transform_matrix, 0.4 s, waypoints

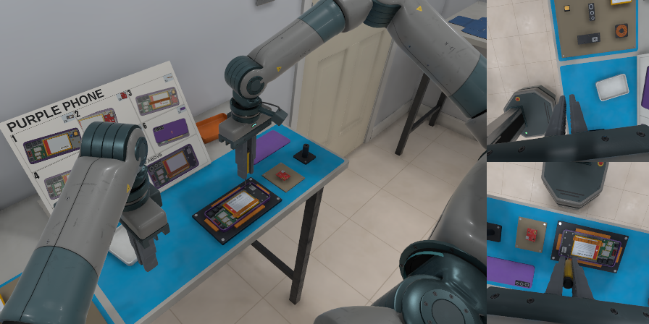R 557 57 928, 0 -1 -100, -5 100 -1, 14. L 476 391 976, 0 0 -100, 100 0 0, 9. Base. Camera 83 537 1545, 53 -53 -66, -70 -71 0
right matrix: -0.999 -0.047 0.003 0.557 -0.047 0.999 -0.008 0.057 -0.002 -0.008 -1.000 0.928; gripper: 0.014
left matrix: 0.003 1.000 -0.001 0.476 1.000 -0.003 -0.001 0.391 -0.001 -0.001 -1.000 0.976; gripper: 0.009
base: 0.000 0.000 0.000

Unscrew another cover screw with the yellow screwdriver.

right matrix: -0.403 -0.915 0.001 0.557 -0.915 0.403 0.002 0.057 -0.002 0.000 -1.000 0.922; gripper: 0.000
left matrix: 0.003 1.000 -0.002 0.477 1.000 -0.003 -0.001 0.391 -0.001 -0.002 -1.000 0.975; gripper: 0.010
